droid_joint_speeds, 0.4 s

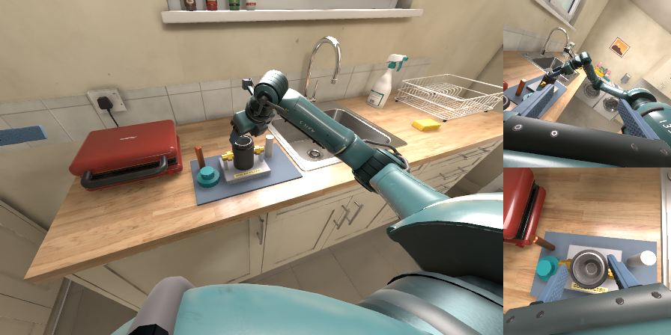R joints 59 37 -43 101 -129 90 26, 577 -188 148, 53 15 -83, 30 -96 1, 68. L joints 35 30 12 114 -65 88 -7, 399 184 335, 11 -99 -7, -92 -13 37, 110. Torso joints 437. Camera 107 -31 462, 69 -27 -67, -37 -93 0

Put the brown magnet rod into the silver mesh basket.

[0.17, -0.10, -0.01, -0.07, 0.03, 0.13, 0.02, 0.45, 0.00, 0.00, 0.00, 0.00, 0.00, 0.00, 0.00, 0.00, 0.000]
